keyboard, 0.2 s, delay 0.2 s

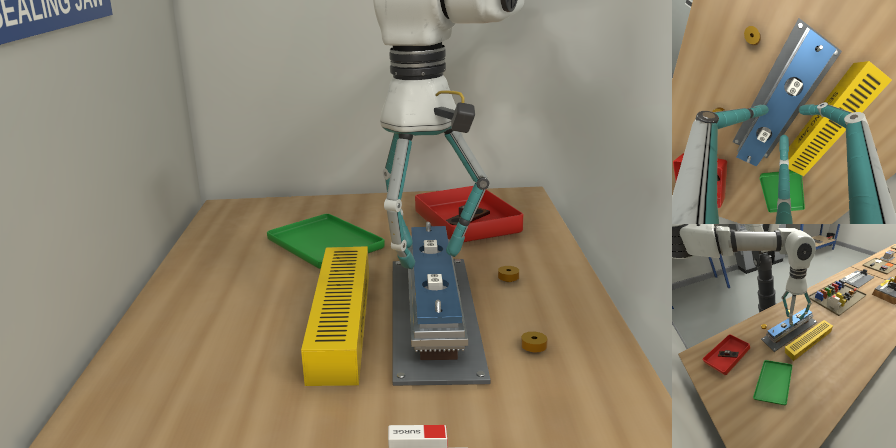R 79 339 781, 0 100 0, -100 0 5, 54, tips 0 -34 200, 29 17 200, -29 17 200. Base. Camera 429, -2 36 93, 100 7 0

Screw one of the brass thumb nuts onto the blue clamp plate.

> d34 r1 w23 q19 x14 index 1 1 0
